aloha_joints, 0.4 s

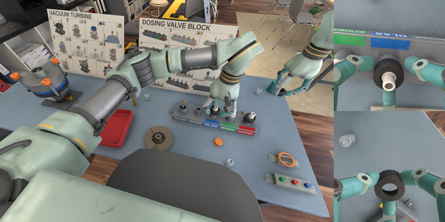R joints 103 40 -103 70 -114 108 -19, 597 -324 109, 0 0 -100, -97 -23 0, 31, tips 0 -22 145, 20 12 146, -22 12 145. L joints 83 -1 -76 85 -146 131 162, 466 -83 70, -1 1 -100, -58 82 1, 44, tips 0 30 146, 26 -15 147, -26 -15 147. Torso joints 302. Base. Head 14 52. Camera 99 16 489, 59 15 -79, 25 -97 0
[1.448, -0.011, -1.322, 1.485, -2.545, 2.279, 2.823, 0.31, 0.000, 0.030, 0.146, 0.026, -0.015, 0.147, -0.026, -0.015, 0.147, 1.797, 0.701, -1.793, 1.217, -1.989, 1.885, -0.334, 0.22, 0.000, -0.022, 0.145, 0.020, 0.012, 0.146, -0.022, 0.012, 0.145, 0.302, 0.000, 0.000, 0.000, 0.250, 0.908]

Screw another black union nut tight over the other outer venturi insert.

[1.448, -0.011, -1.323, 1.484, -2.545, 2.279, 2.823, 0.31, 0.000, 0.031, 0.146, 0.026, -0.015, 0.147, -0.026, -0.016, 0.147, 1.847, 0.697, -1.802, 1.228, -1.984, 1.943, -0.321, 0.12, 0.000, -0.004, 0.136, -0.004, -0.002, 0.131, 0.003, -0.001, 0.132, 0.302, 0.000, 0.000, 0.000, 0.250, 0.908]
